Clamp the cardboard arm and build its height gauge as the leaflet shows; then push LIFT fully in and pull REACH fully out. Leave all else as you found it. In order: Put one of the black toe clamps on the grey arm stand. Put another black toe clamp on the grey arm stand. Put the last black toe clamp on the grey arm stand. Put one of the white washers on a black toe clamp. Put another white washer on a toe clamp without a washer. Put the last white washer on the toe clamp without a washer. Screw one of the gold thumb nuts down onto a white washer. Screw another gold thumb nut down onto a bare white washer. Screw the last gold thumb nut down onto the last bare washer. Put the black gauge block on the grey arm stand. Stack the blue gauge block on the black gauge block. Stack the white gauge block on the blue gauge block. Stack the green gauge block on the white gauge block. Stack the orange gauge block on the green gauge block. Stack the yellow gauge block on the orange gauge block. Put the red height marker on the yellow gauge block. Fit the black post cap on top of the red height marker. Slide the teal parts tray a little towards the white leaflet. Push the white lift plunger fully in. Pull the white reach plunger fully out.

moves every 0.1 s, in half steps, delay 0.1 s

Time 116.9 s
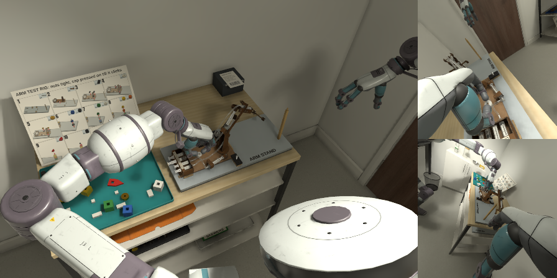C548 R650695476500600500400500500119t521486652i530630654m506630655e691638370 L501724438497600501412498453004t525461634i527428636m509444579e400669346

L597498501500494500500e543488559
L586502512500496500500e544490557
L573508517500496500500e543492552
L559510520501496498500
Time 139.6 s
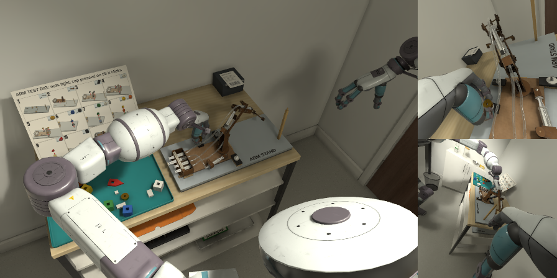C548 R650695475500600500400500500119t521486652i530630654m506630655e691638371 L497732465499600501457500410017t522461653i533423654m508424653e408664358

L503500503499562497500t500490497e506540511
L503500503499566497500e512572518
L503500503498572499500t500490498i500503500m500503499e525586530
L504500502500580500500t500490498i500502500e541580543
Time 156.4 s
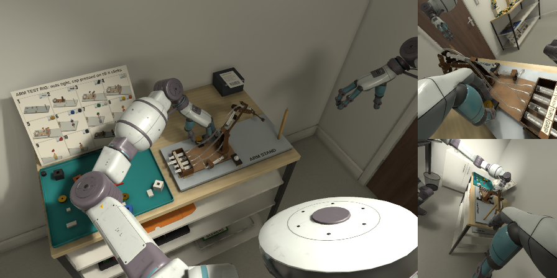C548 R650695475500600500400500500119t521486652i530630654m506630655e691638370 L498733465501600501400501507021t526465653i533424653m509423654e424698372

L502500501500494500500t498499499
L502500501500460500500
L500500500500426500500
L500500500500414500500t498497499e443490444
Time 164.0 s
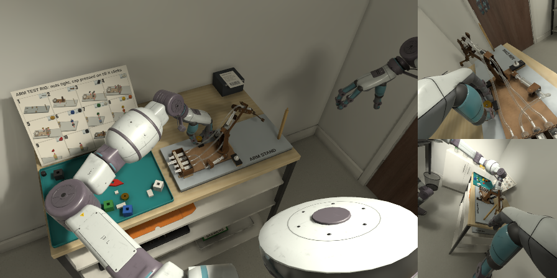C548 R650695475500600500400500500119t521486652i530630654m506630655e691638371 L498732465499600502410500457018t524463654i533425654m509424654e412692361

L502502505498582499500t499497499m500501500
L505500504498554499500t500499500i500501500m500501500
L506500502498510499500t500500501i500500501m500499500
L502500501500456500500t500499500i500499500
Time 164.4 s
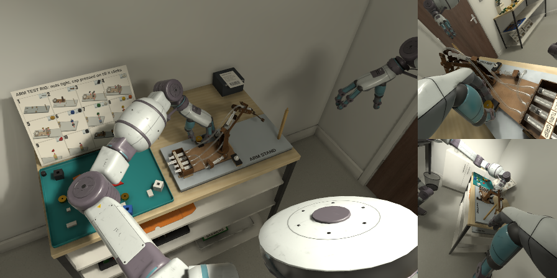C548 R650695476500600500400500500119t521486652i530630654m506630655e691638371 L498733465501600501400501503021t525466654i534425654m509425654e423697371

L500502500500420500500t499499499m500498500
L498502499500414500500t500499499i500498500m500498500
L501500498501418498500t500502499i500496500m500496500
L503498499503422499500t501502500i500497500e463482463
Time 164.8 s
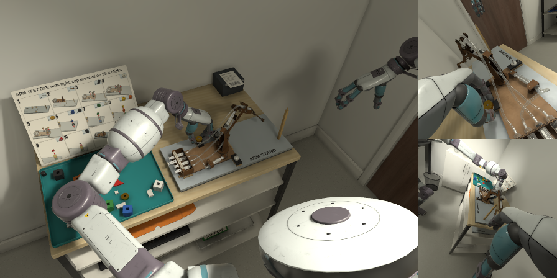C548 R650695475500600500400500500119t521486652i530630654m506630655e691638370 L498733466499600500414500450024t523468654i533423654m509422654e415696363

L501498498503426499500
L500498500503430499500t500499500i500499500m500498500
L498500499502428501500t498498500i500499500
L498500499502424501500t498497499i500498500e504494506
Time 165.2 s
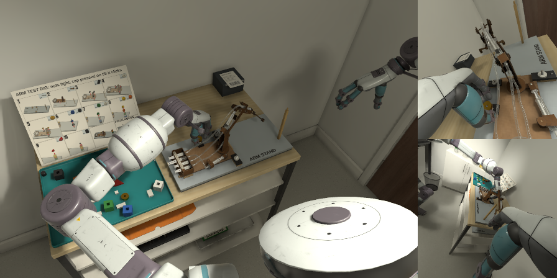C548 R650695475500600500400500500119t521486652i530630654m506630655e691638370 L498733465500600500453500412029t524469654i534420654m509419654e409694358

L500500500502430501500t498496499i500501500m500503500
L502498501502452501500t499494500i500503501m500505500
L502500501501488503500t499500500m500504500
L500500500499536502500t500498500i500499500m500501500
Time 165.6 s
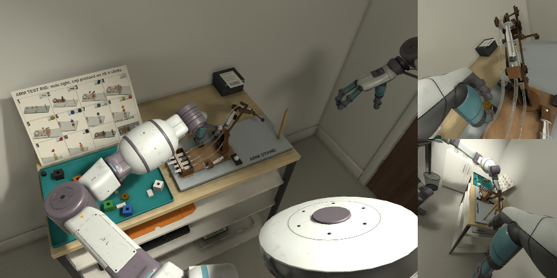C548 R650695476500600500400500500119t521486652i530630654m506630655e691638371 L498733465501600501494501400024t521465653i534421655m509422654e411694360

L497500501499570502500t501490498i500504499m500504499e483492482
L497500501500578500500t501483496i499506498m499507498
L499498502501574498500t501479494i499509497m499509496
L498500504501572498500t500482495i499505498m499507497
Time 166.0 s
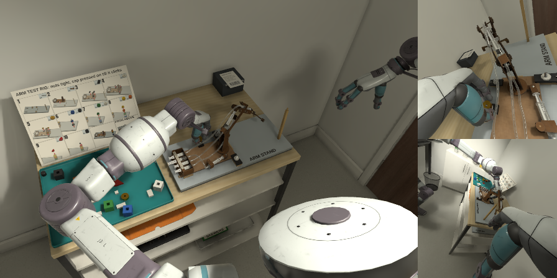C548 R650695475500600500400500500119t521486652i530630654m506630655e691638370 L498733465499600501448500414018t523464653i533425654m509424654e409693358

L500500504501574498500t499484496m500506498
L500498504499578497500t498485496i500503499
L502498505498582499500t498486497i500502500m500505499e542506545
L502498505498586499500t498488497m500504498
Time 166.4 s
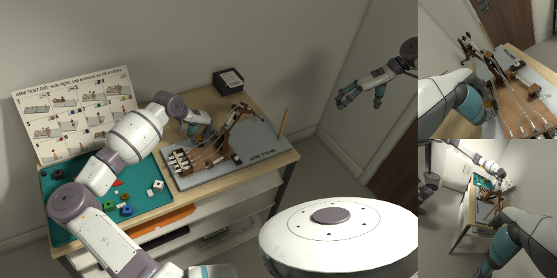C548 R650695475500600500400500500119t521486652i530630654m506630655e691638371 L498733465500600501411501455018t525463653i533426653m509424654e412695361

L504498506500582500500t498492498i499501500m500503499
L504500506500558500500t499498499i500501499m500501499
L505498504498520499500t499500500i500500499m500499500
L503500503498466499500e478494480
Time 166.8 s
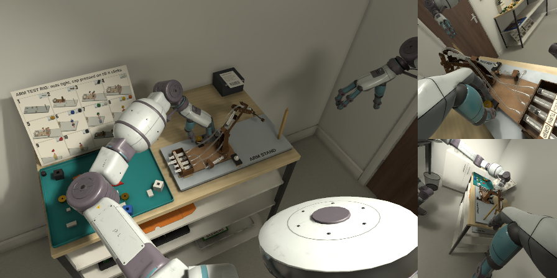C548 R650695476500600500400500500119t521486652i530630654m506630655e691638371 L498733465500600502400500503020t527465654i534425653m509425654e422697371

L501500503500424500500t498499500i500499500m500498501
L500500500500414500500t498499499i500498500m500498500
L501500498501418498500t499500499i500497500m500497500e453486452
L503500499501422498500i500498500
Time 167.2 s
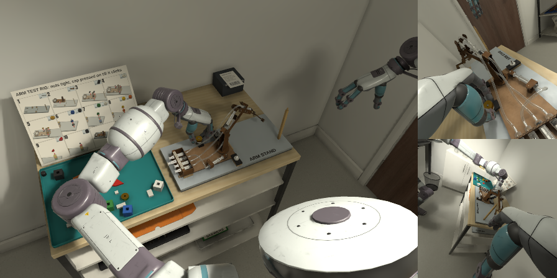C548 R650695475500600500400500500119t521486652i530630654m506630655e691638371 L498733466500600500412500453023t525467654i534424653m509423654e415695364

L503500499503426499500i500499500
L500500500503428499500i500501500
L501500498502428501500
L500500500502424501500e502490505
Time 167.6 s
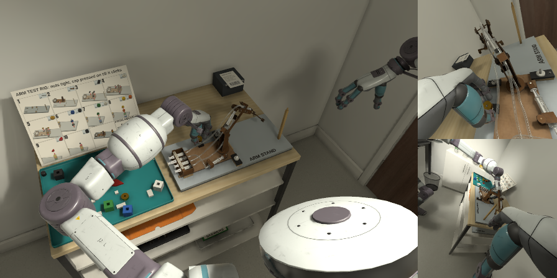C548 R650695475500600500400500500119t521486652i530630654m506630655e691638371 L498733465501600500451500413025t524467653i534423653m509421654e409692358

L500500500502428501500t497497500i500497501m500501500
L500498500502448501500t497495500i500500501m500502500
Lt498498500i500500501
L500500500499526502500t500492498m500503499
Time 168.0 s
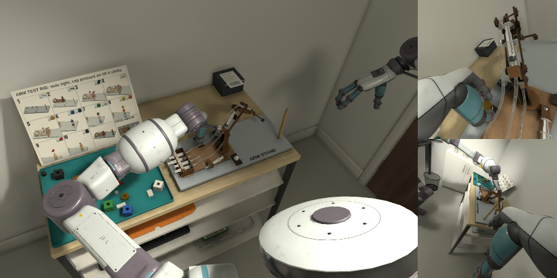C548 R650695476500600500400500500119t521486652i530630654m506630655e691638371 L498733465501600501493501400023t522466654i534422654m509422654e410691360

L500502500499564502500t501483496i499506499m500507498
L499500502500576500500t501480495i499507498m500508497e488496487
L501500503501576498500t501482495
L501500503501574498500t500484496
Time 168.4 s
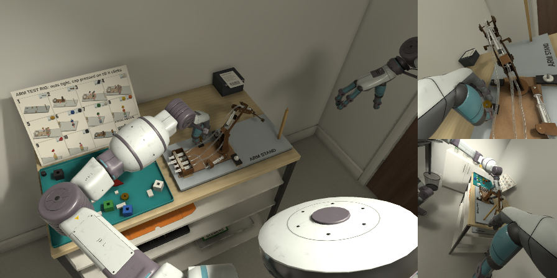C548 R650695475500600500400500500119t521486652i530630654m506630655e691638371 L498733465500600500451500413017t523462653i533426654m509424654e409691358

L503500503501574498500t500486496i499502499m500506498
L503500503500576500500t499488497
L503498503498580499500t499490497i500501500m500504499
L505498504498588499500t498491498i500501500e560530555
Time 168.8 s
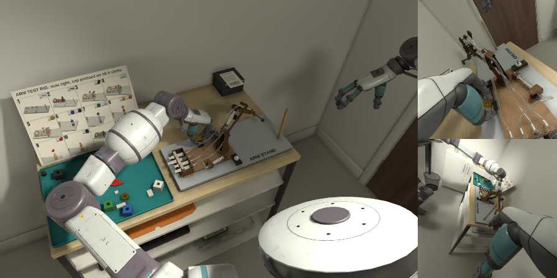C548 R650695475500600500400500500119t521486652i530630654m506630655e691638371 L497733465499600502412500452018t524463653i533425653m509424654e412694360

L505500504499588497500t498494498i500501500m500502499
L506500502498564499500t499498500m500501500
L506498502500534500500t499499500i500499500m500499500
L504498502499514502500t499499500
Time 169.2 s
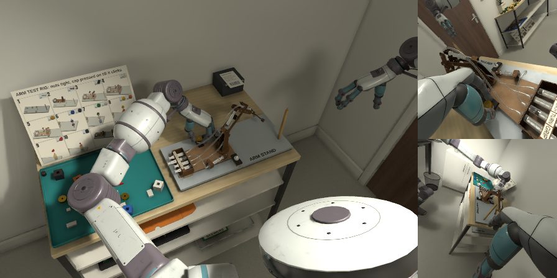C548 R650695476500600500400500500119t521486652i530630654m506630655e691638371 L498733465501600502400501503020t525465654i533425654m509424654e423698371

L504500502t499499500i500498500m500498500
Lt499499499m500498500
Lt499500499i500498500m500497500
hold
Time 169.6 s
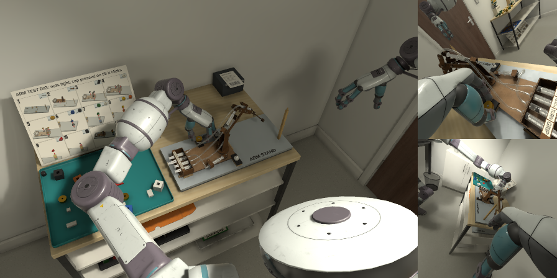C548 R650695475500600500400500500119t521486652i530630654m506630655e691638370 L498733465500600501400500507024t525467654i533423654m509422654e425698372

L500500500500472500500
L499500502500434500500t498498499
L498500499501416498500e439494443
L499500497501414498500t500497499
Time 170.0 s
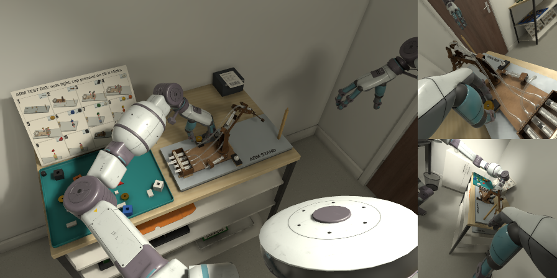C548 R650695476500600500400500500119t521486652i530630654m506630655e691638371 L498733466499600500403499475026t523468653i533422654m509420654e420698368

L501498498501418498500
L503498499503424499500
L503500499503428499500
L500500500503430499500t501498500e487488488
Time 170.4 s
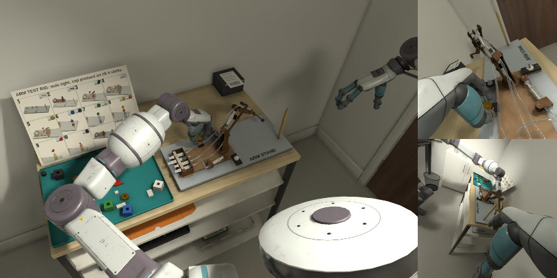C548 R650695475500600500400500500119t521486652i530630654m506630655e691638370 L498733465500600500434500425025t523467653i533422654m509420654e411695359

L500500500502426501500
L503500499502422501500t499499500i500497501
L504500500502436501500t499501500i500501501m500502500
L502500501501460503500t499493499i500501500m500503499
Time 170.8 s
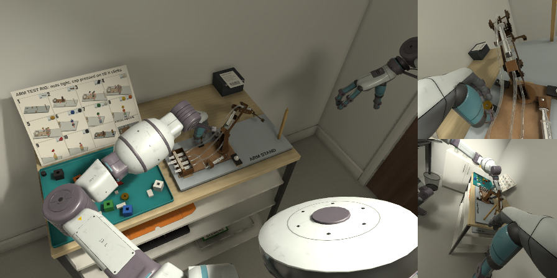C548 R650695475500600500400500500119t521486652i530630654m506630655e691638371 L498733465501600500484501401025t523466653i533421654m509420654e410694359

L500500500501502503500t501482496i499508498m499508498e498494499
L500502500501550503500t502472491i499512495m499512495e486490486
L497500501500574500500t502475492i499510497
L498500504501576498500t500478493m500510496
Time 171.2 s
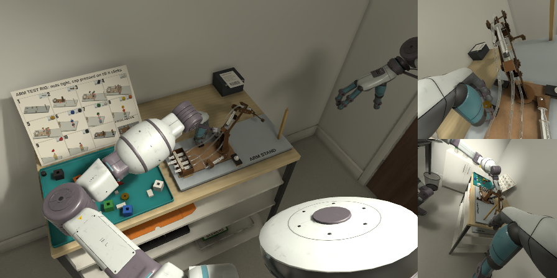C548 R650695475500600500400500500119t521486652i530630654m506630655e691638371 L498733465499600501470501405016t524462652i533427653m509424653e410694359

L500500504501574498500t500480494i499506499m500509497
L500498504500572500500t499481494i499505498m500508497
L500500504498574499500t499483495i499503499m499506498
L500500504499578497500t498486496i499502499m499505498
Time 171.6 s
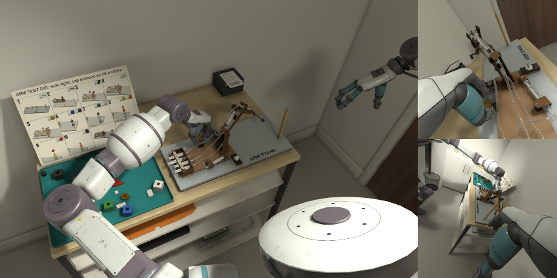C548 R650695475500600500400500500119t521486652i530630654m506630655e691638370 L498733465499600501425500434016t525462653i533427653m509425653e410695358

L502500505499584497500t497488497i500501500m500504499e544506546
L502500505500590500500t496489497m500503498
L504498506500576500500t498494499i500501500m500502500
L506500507498548499500t500499500i500501500m499500500
